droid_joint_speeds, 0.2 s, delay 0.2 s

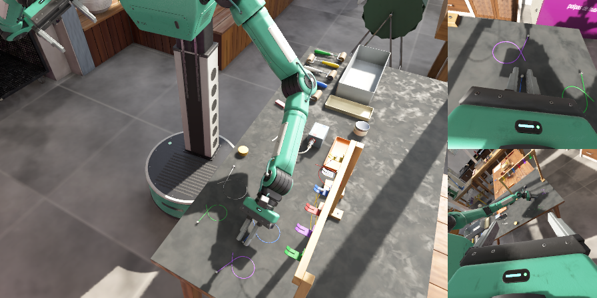R joints 60 40 -40 124 -83 66 13, 486 -38 518, 10 88 -47, 89 -29 -35, 110. L joints 6 46 -13 73 -98 29 -43, 631 529 23, 76 -22 -62, -27 -96 0, 18. Torso joints 781. Camera 1097 653 945, -63 -26 -73, -39 92 0

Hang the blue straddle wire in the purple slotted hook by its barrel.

[0.00, 0.00, 0.00, 0.00, 0.00, 0.00, 0.00, 0.00, 0.03, -0.03, -0.01, -0.06, 0.03, 0.00, -0.07, 0.84, 0.000]
